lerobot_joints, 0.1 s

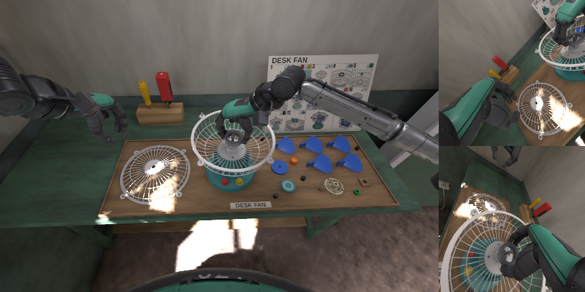R joints 60 41 -66 103 73 -60 -8, 469 -39 1019, 0 0 -100, 46 89 0, 49, tips 15 12 124, 24 75 126, 7 75 125, -10 42 56, -22 42 51. L joints 68 86 -68 133 64 -60 40, 410 253 1090, 0 0 -100, -98 22 0, 23, tips 15 -28 124, 24 -66 125, 7 -65 126, -10 -40 66, -21 -39 60. Torso joints 373. Base. Head 0 49. Camera 88 0 1427, 64 0 -77, 0 -100 0
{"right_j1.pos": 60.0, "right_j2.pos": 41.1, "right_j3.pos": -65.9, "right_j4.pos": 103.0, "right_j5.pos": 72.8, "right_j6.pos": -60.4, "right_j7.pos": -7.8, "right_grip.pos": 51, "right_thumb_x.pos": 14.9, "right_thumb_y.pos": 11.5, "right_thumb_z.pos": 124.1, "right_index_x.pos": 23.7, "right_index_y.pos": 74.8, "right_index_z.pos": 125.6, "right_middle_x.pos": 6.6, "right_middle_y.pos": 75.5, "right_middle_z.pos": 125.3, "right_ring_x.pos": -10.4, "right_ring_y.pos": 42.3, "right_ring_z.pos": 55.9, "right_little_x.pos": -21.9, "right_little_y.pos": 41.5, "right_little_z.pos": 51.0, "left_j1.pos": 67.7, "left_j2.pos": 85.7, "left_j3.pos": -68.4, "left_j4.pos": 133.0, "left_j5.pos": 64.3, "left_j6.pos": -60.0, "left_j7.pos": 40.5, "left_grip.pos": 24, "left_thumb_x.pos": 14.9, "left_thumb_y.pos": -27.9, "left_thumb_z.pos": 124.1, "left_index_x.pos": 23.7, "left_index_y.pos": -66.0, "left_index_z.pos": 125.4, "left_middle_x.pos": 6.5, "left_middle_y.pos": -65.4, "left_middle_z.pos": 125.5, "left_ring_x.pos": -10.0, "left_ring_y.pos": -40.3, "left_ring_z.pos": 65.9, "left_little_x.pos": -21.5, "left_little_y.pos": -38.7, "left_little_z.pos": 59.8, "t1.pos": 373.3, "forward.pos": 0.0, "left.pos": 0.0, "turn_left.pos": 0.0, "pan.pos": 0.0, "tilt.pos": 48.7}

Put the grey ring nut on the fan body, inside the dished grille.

{"right_j1.pos": 58.0, "right_j2.pos": 41.0, "right_j3.pos": -66.6, "right_j4.pos": 102.2, "right_j5.pos": 71.1, "right_j6.pos": -58.1, "right_j7.pos": -8.4, "right_grip.pos": 35, "right_thumb_x.pos": 15.8, "right_thumb_y.pos": 21.0, "right_thumb_z.pos": 123.8, "right_index_x.pos": 23.7, "right_index_y.pos": 69.7, "right_index_z.pos": 124.2, "right_middle_x.pos": 6.5, "right_middle_y.pos": 70.5, "right_middle_z.pos": 124.3, "right_ring_x.pos": -10.2, "right_ring_y.pos": 42.2, "right_ring_z.pos": 55.9, "right_little_x.pos": -21.3, "right_little_y.pos": 41.1, "right_little_z.pos": 51.8, "left_j1.pos": 67.7, "left_j2.pos": 85.8, "left_j3.pos": -68.4, "left_j4.pos": 133.0, "left_j5.pos": 64.4, "left_j6.pos": -59.9, "left_j7.pos": 40.4, "left_grip.pos": 23, "left_thumb_x.pos": 15.0, "left_thumb_y.pos": -28.3, "left_thumb_z.pos": 124.0, "left_index_x.pos": 23.7, "left_index_y.pos": -66.0, "left_index_z.pos": 125.4, "left_middle_x.pos": 6.5, "left_middle_y.pos": -65.0, "left_middle_z.pos": 125.5, "left_ring_x.pos": -10.0, "left_ring_y.pos": -40.9, "left_ring_z.pos": 65.7, "left_little_x.pos": -21.2, "left_little_y.pos": -38.6, "left_little_z.pos": 59.1, "t1.pos": 373.3, "forward.pos": 0.0, "left.pos": 0.0, "turn_left.pos": 0.0, "pan.pos": 0.0, "tilt.pos": 48.6}
